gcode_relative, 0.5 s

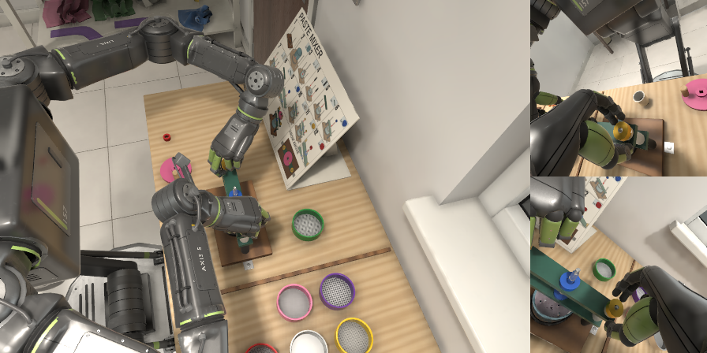R 422 -94 161, 3 0 -100, 100 3 3, 38, tips 15 20 124, 24 74 125, 6 73 125, -10 40 63, -22 39 58. L 426 77 160, -3 -2 -100, 83 56 -3, 38, tips 16 -21 124, 24 -73 126, 6 -73 125, -10 -40 64, -21 -38 58. Base. Camera 366 -435 916, 15 51 -85, 97 -26 2

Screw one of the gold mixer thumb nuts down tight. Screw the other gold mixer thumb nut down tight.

T1 G91 G1 X0.0 Y-1.7 Z-0.7 A0.2 B0.4 C49.7 S38.1
T1 M100 (ring) 0.0 -0.1 2.5
T1 M100 (little) 0.7 0.0 1.6
T2 G91 G1 X-1.3 Y-0.2 Z1.0 A0.1 B0.2 C49.4 S38.5
T2 M100 (ring) 0.0 0.1 1.4
T2 M100 (little) -0.5 -0.3 1.4
